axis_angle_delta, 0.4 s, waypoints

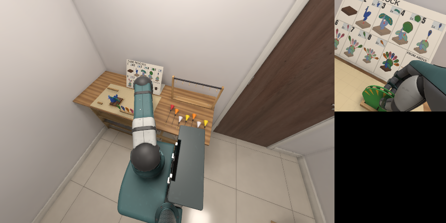R 331 -669 862, 38 -5 -93, -12 -99 0, 13, tips 15 32 124, 21 61 125, 5 59 125. Base. Head -78 54. Camera -45 102 1718, 12 -57 -81, -98 -21 0

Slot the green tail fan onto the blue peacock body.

position: 0.0 0.0 0.0; rotation: -0.33 0.58 -0.74 0.1; gripper: 0.8; thumb: 0.0 -0.1 0.0; index: 0.0 -0.5 0.0; middle: 0.0 -0.8 0.0
base: 0.0 0.0 0.0
